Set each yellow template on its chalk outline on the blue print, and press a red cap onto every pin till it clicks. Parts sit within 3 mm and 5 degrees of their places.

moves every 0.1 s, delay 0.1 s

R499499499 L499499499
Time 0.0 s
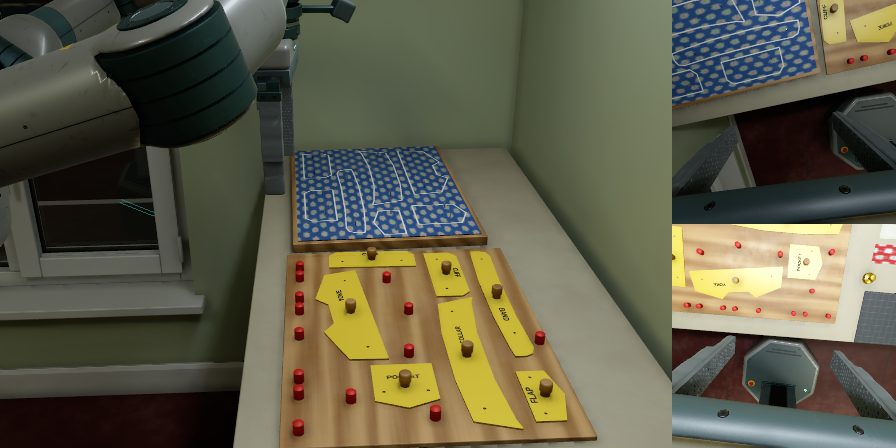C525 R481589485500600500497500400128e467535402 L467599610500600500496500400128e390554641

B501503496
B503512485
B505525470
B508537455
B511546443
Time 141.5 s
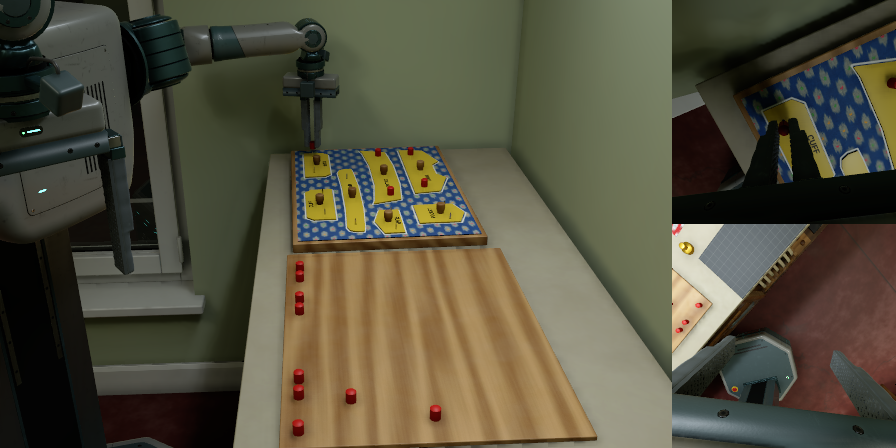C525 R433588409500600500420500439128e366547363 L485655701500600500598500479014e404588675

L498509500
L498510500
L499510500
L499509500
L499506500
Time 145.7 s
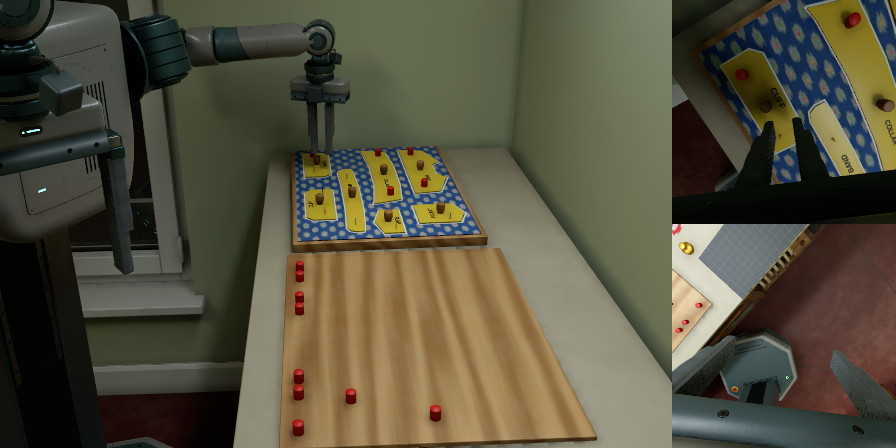C525 R433588409500600500420500440128e366546363 L492652676500600501595500470024e407589676

L520499410499512500500e540502504
L519499409499513500500e547499504
L518499409499513500500e557497502
L517499409499513500500e563494501
L516499409499512500500e572490498
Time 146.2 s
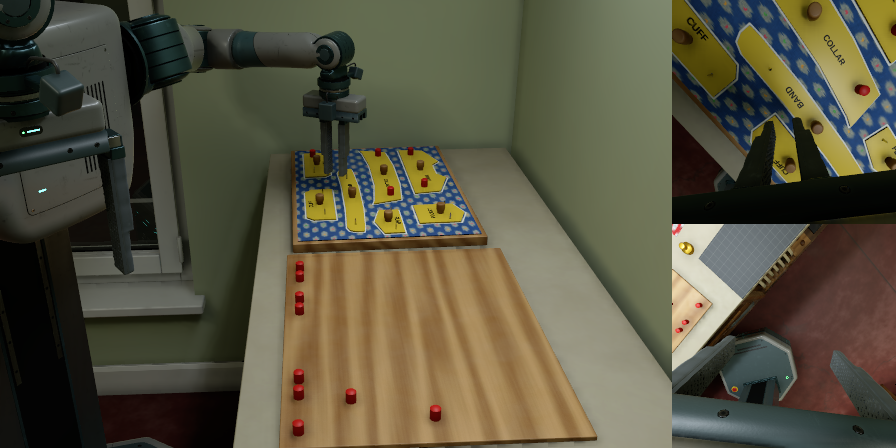C525 R433588409500600500420500439128e366546363 L499652641500600501589500455024e422589677

L515499408499512500500e580485494
L513499408499512500500e589479487
L511499408499512500500e596470480
L510499408498512500500e601462470
L509499408499513500500
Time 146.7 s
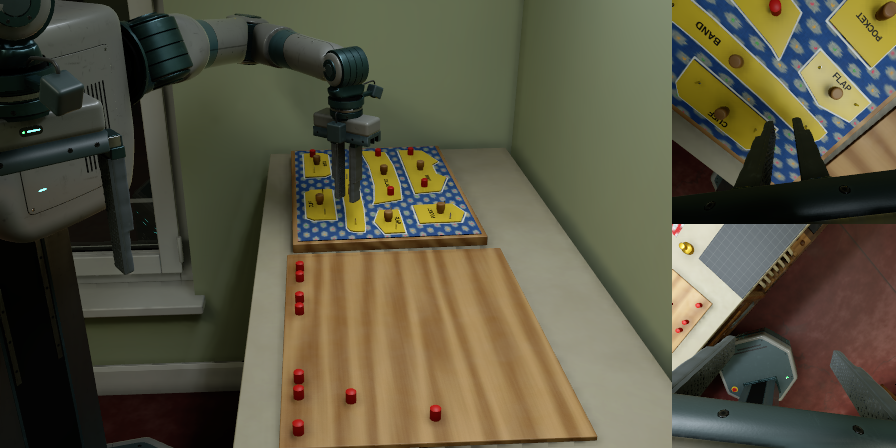C525 R433588409500600500420500439128e366546363 L505652606500600501581500441024e454582673

L508499407498513500500
L507499406499513500500
L505500406499512501500
L503500405499512501500
L502500405498512500500
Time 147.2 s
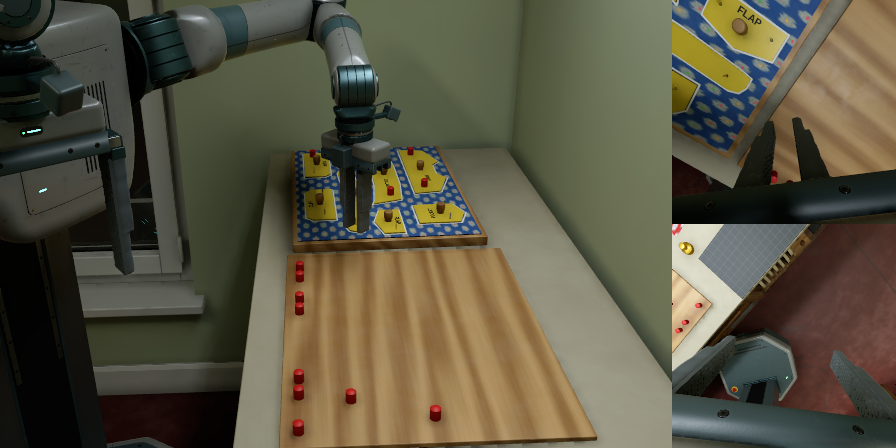C525 R433588409500600499420500439128e366546363 L508652571501600501570500428024e494566652

L501500405498513500500
L500499405498513500500e559485399
L499499405499513500500e550486396
L498499405499512500500e540489395
L497499406499512500500e531493398
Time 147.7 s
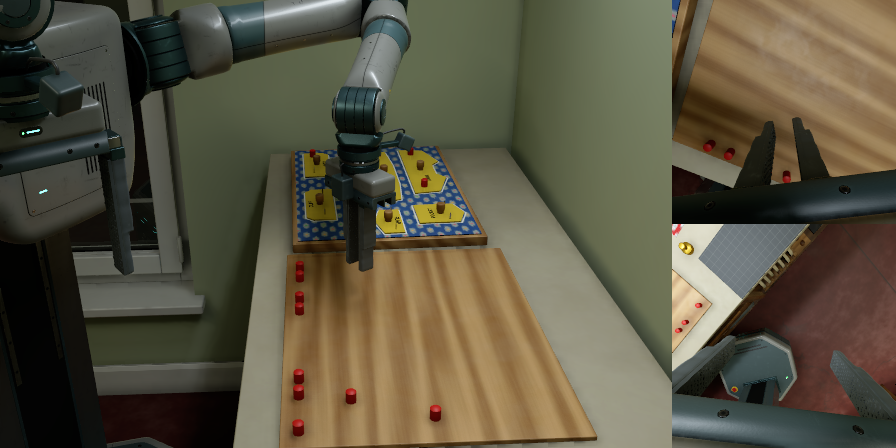C525 R433589409500600500420500440128e366546363 L508652534500600501556500417024e521558614

L496499407498512500500e522497402
L494500407498513500500e514499402
L493500408499512500500
L492501410499511500500
L492502413499510500500
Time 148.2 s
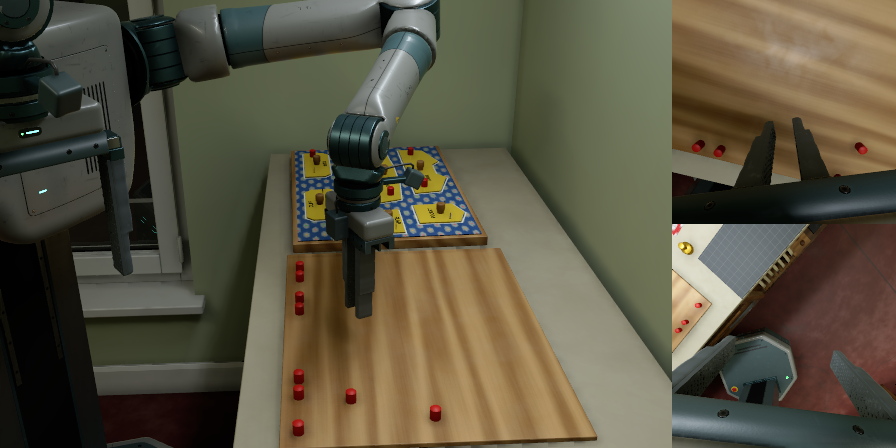C525 R432589409500600500420500439128e365546363 L506652498500600501542501409024e530555574

L492506424499508500500
L493510437499506499500e491511437
L495513456498504499500
L497515472
L499512487
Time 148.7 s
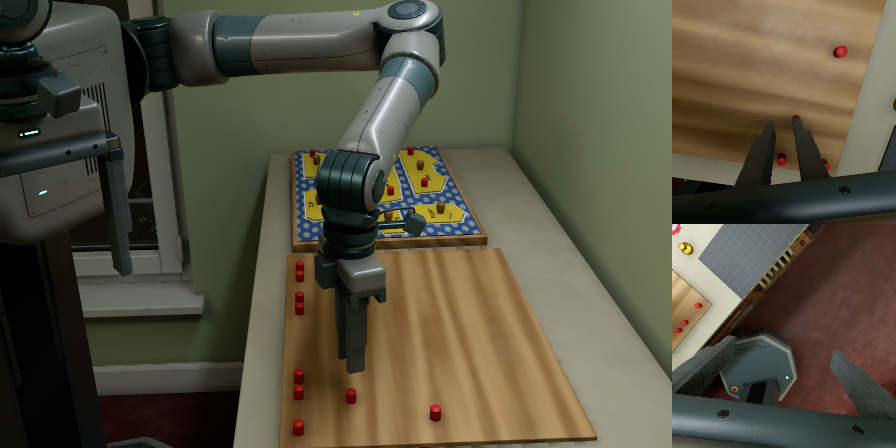C525 R432589408500600500420500439128e365546363 L503655469500600501532501405024e527559546

L500507495499501500500
hold
hold
hold
L499499501
hold
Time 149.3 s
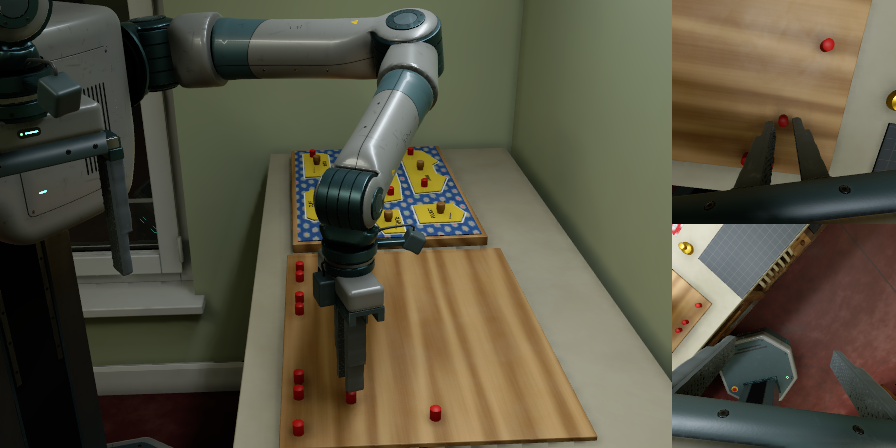C525 R432589408500600500420500440128e365546363 L503658466500600500531500405024e526561542

hold
L500499502
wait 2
L500506503
L501512503
L501517503
L501516502
L500513502
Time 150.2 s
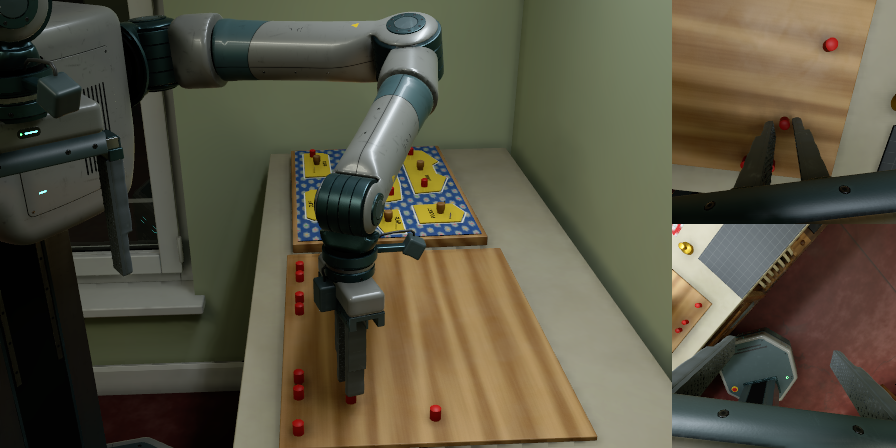C525 R432589408500600500420500440128e365546363 L503661466500600500531500405024e526563543

L500509501
hold
L500501501500500500476
hold
hold
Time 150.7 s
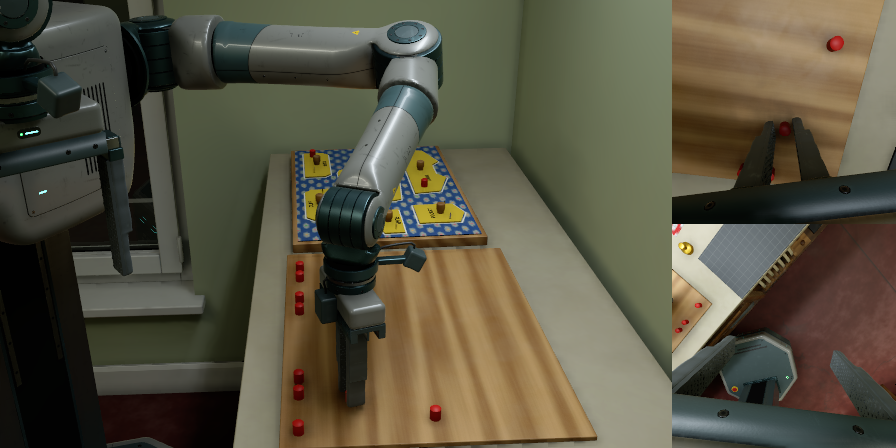C525 R432589408500600500420500439128e365546363 L503665466500600500531500405023e526566542

hold
L499498501
L499491501
L499481502
L501472509500499499500
L503466519500498500500e503475519
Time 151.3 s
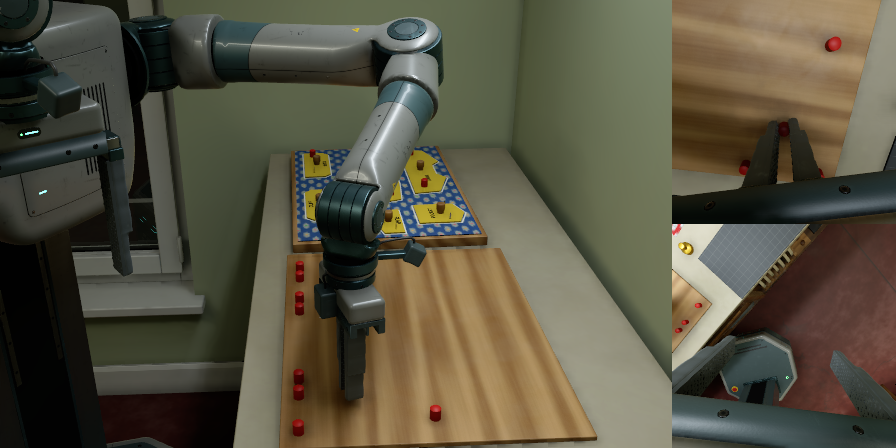C525 R432589408500600500420500440128e365546363 L503662466500600500531500405015e526565543

L507468538500496500500
L511473556500494500500
L512483574501491500500
L513490584501489500500
L511495590501487501500e499494587
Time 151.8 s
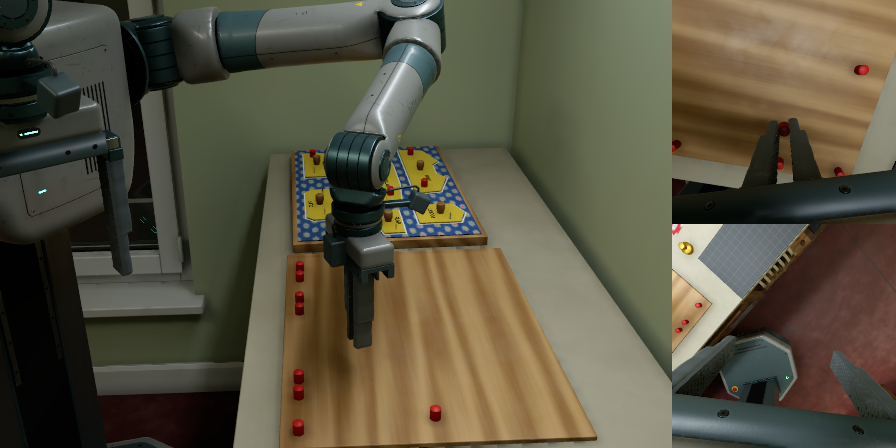C525 R432589408500600500420500439128e365546363 L507651484501600499538499407015e529556558

L510497592501487501500
L507498593501486500500
L505499593501486500500
L503500593501486500500
L501500593501486500500e465508598
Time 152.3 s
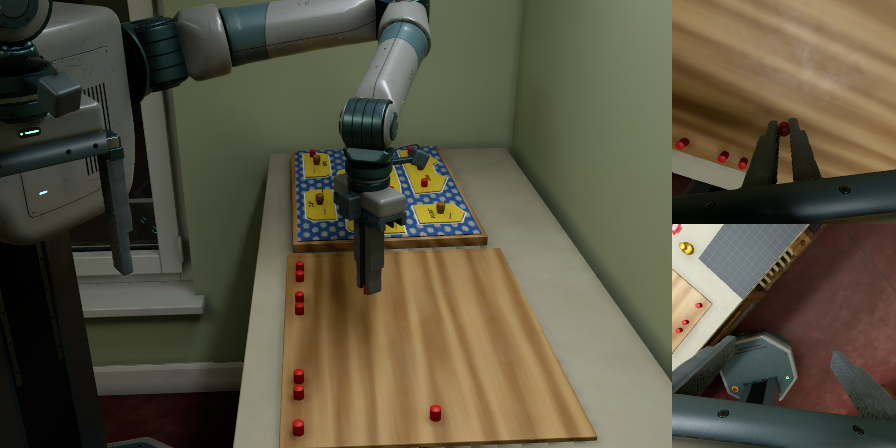C525 R432589409500600500420500440128e365547363 L511650519500600500554500416015e527555595

L500499593500486500500e455510597
L497499593501486500500e447513595
L495499592501487500500e438518592
L493500592501487500500e429524587
L492500592501486500500
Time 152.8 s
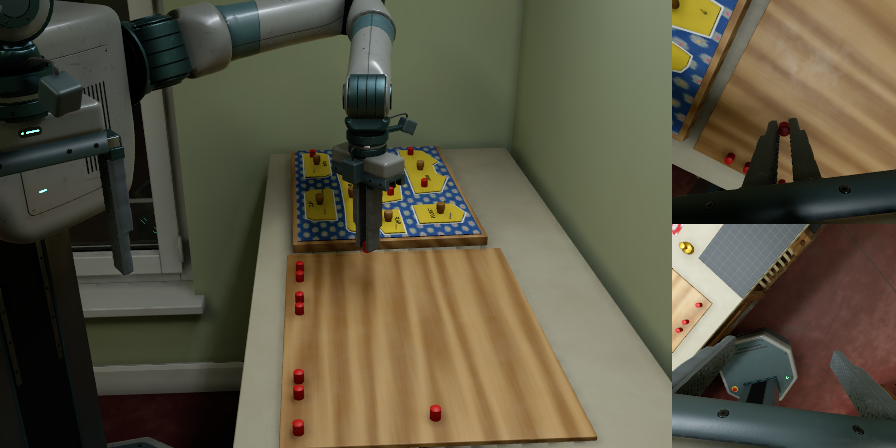C525 R432589409500600500420500439128e365546363 L512650556500600499568499427015e510560634

L490500592501486500500
L488500592501486500500
L485499592501486500500e400539556
L483499592501486500500e398539545
L481499591501486500500e398537535
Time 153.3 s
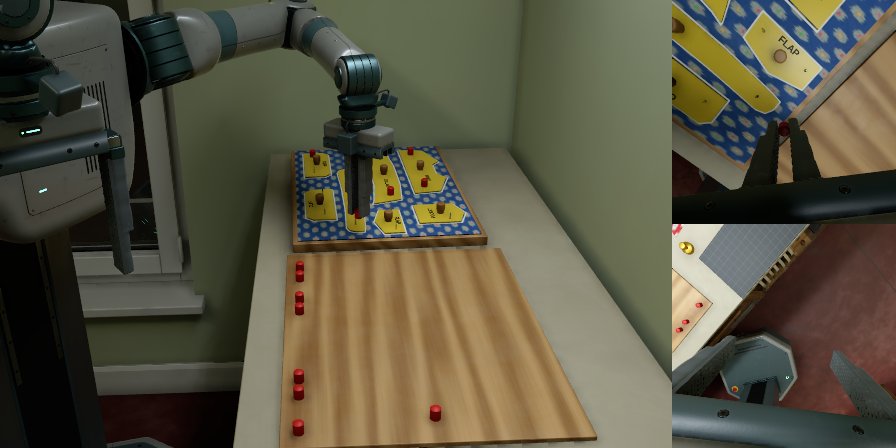C525 R433588409500600500420500440128e365546363 L509650591500600499581499441014e475573665

L480500591501486500500e403531524
L478499591501486500500e407524516
L477499591502486500500e415518509
L475499591502486500500e420513504
L473499590501487500500e426508500
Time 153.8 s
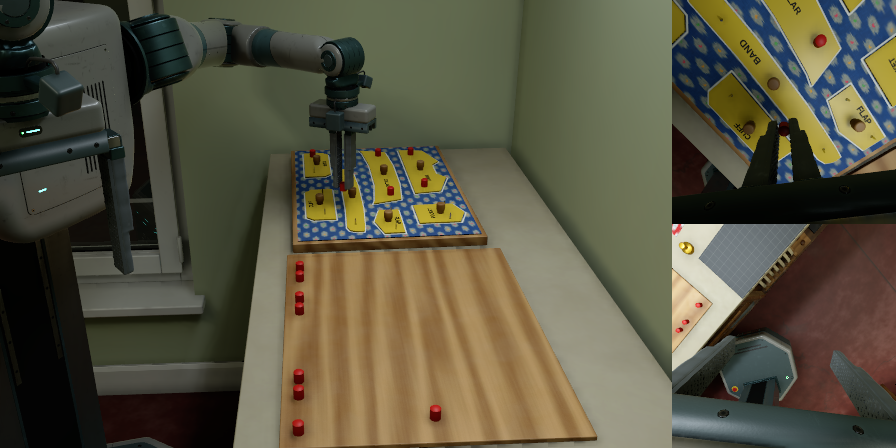C525 R433588409500600500420500440128e366546363 L502651626500600499591499458014e436586677

L471499590501487501500e434505497
L470499587501487500500e442501495
L470500582502488500500e451500494
L472502572502490500500e460500494
L476504561501492500500
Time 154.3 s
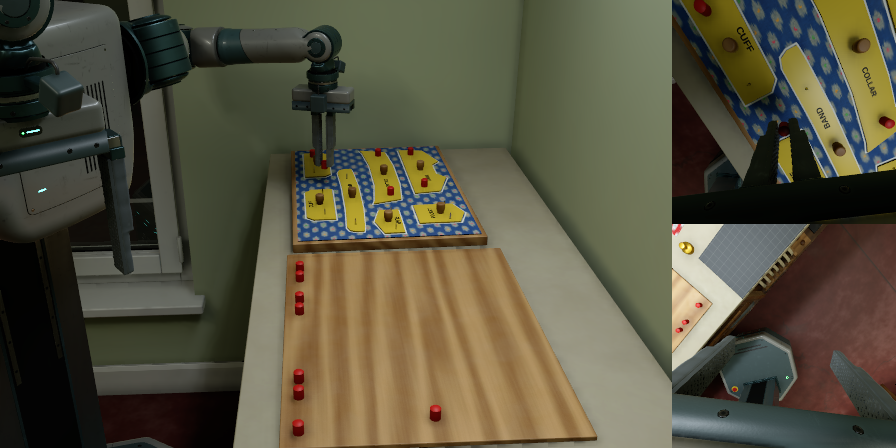C525 R433589409500600500420500440128e366546363 L491651660500600499597500474014e410588676

L483507544501495500500
L489510529
L494508516
hold
L498501503
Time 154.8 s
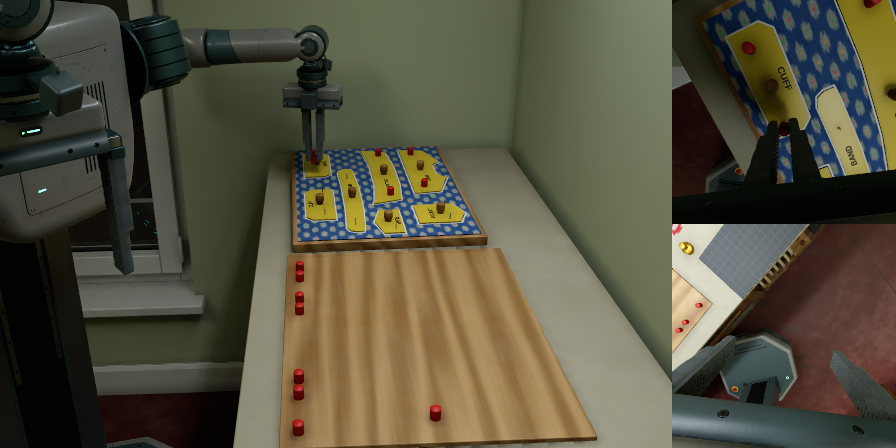C525 R433588409500600500420500440128e366546363 L486654674500600500598500479014e402588675

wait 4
L499499499
L499499498
hold
hold
hold
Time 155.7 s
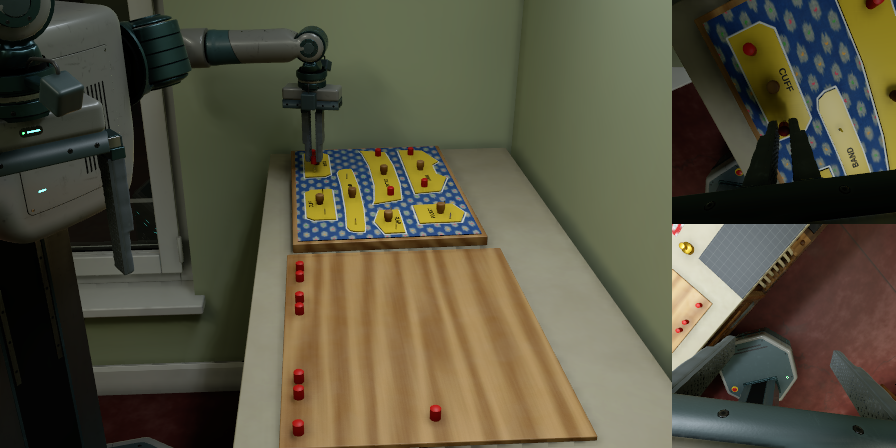C525 R433589409500600500420500439128e366546363 L486655674500600500598500479014e401588675

hold
L499503500
L499506500
L499510500
L499511500
L498511500e499507498
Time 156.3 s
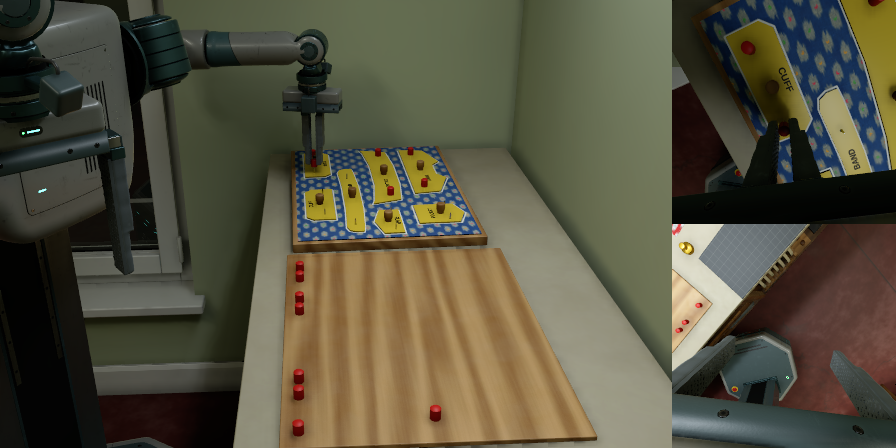C525 R433589409500600500420500439128e366546363 L486657674500600500598500479014e401589675

L498510500
hold
L499503500500500500510
L499500500500500500508
hold
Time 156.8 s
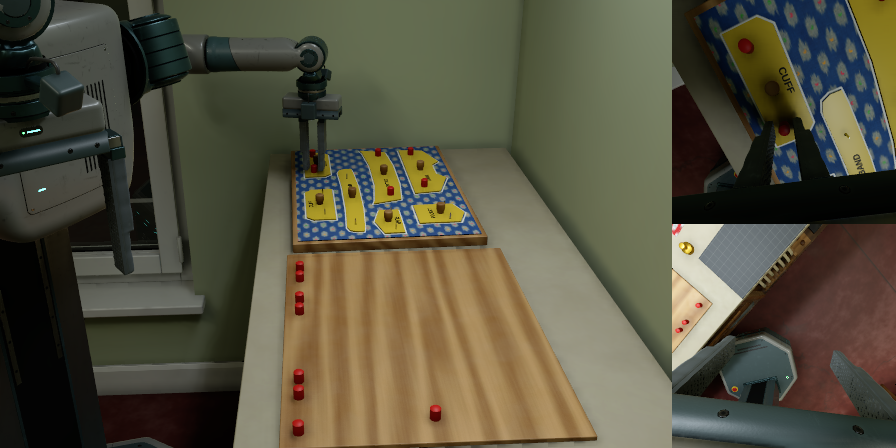C525 R433589409500600500420500440128e366546363 L486660674500600500598500479024e401591674

hold
hold
L499493500
L499488499
L499487499
L499490499
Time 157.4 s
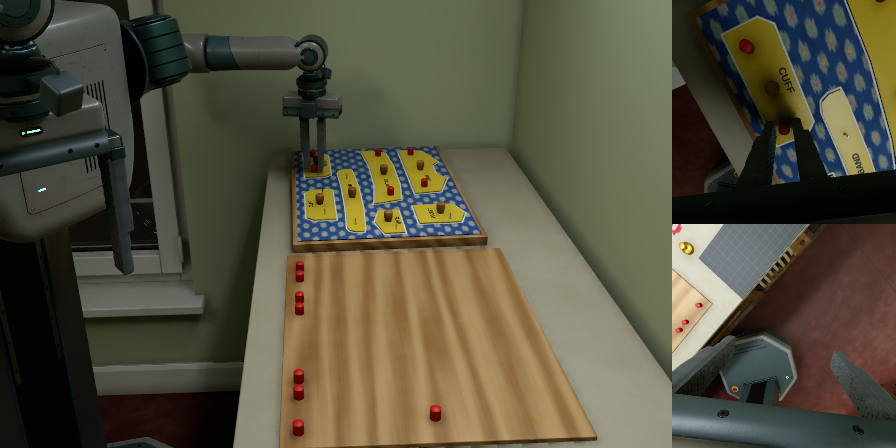C525 R433589409500600500420500440128e366546363 L486659674500600500598500479022e401590674

hold
hold
hold
L499499500500500500478
hold
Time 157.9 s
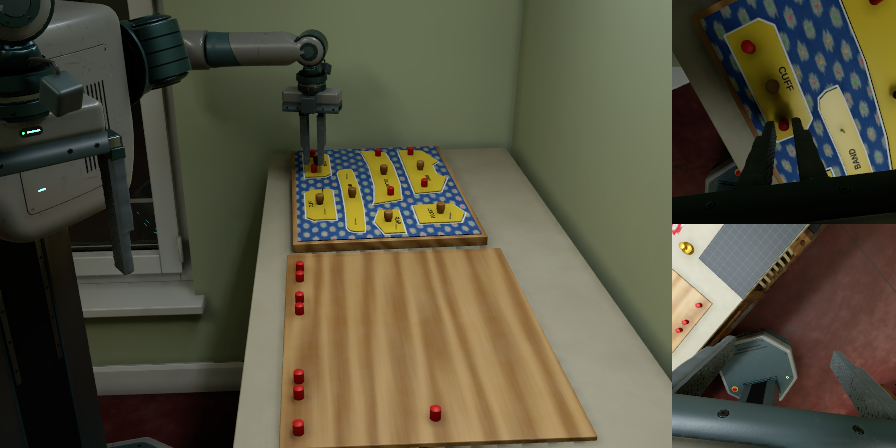C525 R433589409500600500420500440128e366546363 L486657674500600500598500479022e401589674

hold
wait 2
L499503500
L499507500
L499511500
L499513500e498509498
